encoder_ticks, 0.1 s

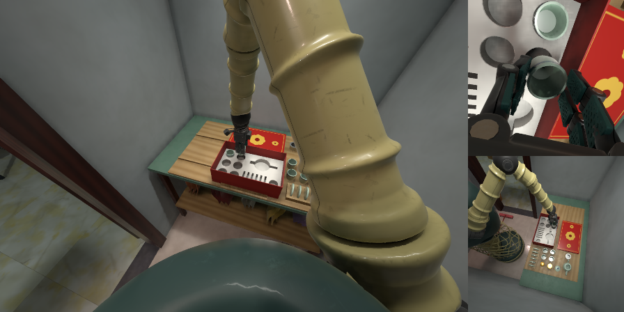R joints 137 -10 -4 112 10 -16 -63, 725 -216 143, 17 -11 -98, 83 -52 20, 48. Torso joints 643. Base. Head -14 47. Camera 128 -20 732, 67 -17 -73, -25 -97 0
3610,1936,2004,3325,2163,1868,1336,48,643,0,0,2048,1886,2578

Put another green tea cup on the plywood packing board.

3617,1938,2004,3327,2161,1864,1335,39,643,0,0,2048,1887,2578
